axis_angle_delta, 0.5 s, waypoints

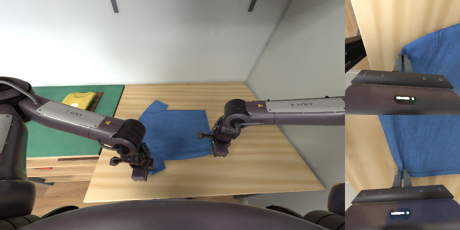R 359 -198 814, 0 0 -100, 100 -1 0, 5. L 270 116 814, 0 0 -100, 100 -1 0, 5. Base. Head 0 50. Camera 130 0 1370, 64 0 -77, 0 -100 0

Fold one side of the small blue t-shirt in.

right position: 0.3 0.0 0.1; rotation: 0.01 1.00 0.04 1.6; gripper: 0.0
left position: 0.6 0.1 0.9; rotation: 0.02 1.00 0.02 0.6; gripper: 0.6
base: 0.0 0.0 0.0
